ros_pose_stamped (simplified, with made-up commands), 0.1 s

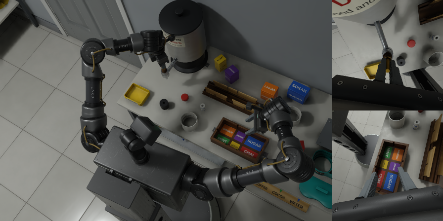R 397 -311 919, -19 50 -85, 93 36 0, 50. L 533 171 955, 0 0 -100, -61 -79 0, 10. Base. Camera -293 -564 2540, 34 34 -88, 44 -88 -17
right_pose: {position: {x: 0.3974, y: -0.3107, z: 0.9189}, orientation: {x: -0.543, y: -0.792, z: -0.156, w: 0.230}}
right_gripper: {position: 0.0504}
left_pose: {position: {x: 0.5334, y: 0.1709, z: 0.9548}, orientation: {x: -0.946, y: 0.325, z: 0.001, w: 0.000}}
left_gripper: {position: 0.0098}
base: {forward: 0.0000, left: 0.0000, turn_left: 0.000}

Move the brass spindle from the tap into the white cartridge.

right_pose: {position: {x: 0.3969, y: -0.3110, z: 0.9191}, orientation: {x: -0.544, y: -0.792, z: -0.155, w: 0.229}}
left_pose: {position: {x: 0.5280, y: 0.1510, z: 0.9707}, orientation: {x: -0.946, y: 0.325, z: 0.001, w: 0.001}}
left_gripper: {position: 0.0000}
base: {forward: 0.0002, left: 0.0000, turn_left: 0.000}
